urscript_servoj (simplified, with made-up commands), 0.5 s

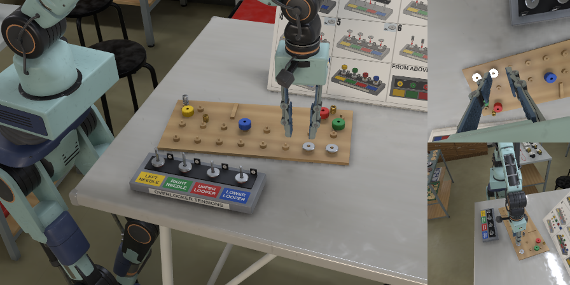R joints -6 43 -1 69 0 68 -99, 634 61 75, -1 0 -100, -97 -25 1, 35. Torso joints 396. Base. Camera 1003 -885 870, -40 66 -63, 88 46 -8
servoj([-0.1067, 0.7588, -0.0092, 1.2068, 0.0034, 1.1848, -1.7273])
rq_move(190)
set_torso([0.396])
set_base([0.000, 0.000, 0.0000])

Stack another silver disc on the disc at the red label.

servoj([-0.1160, 0.8072, -0.0018, 1.1338, 0.0047, 1.2040, -1.7217])
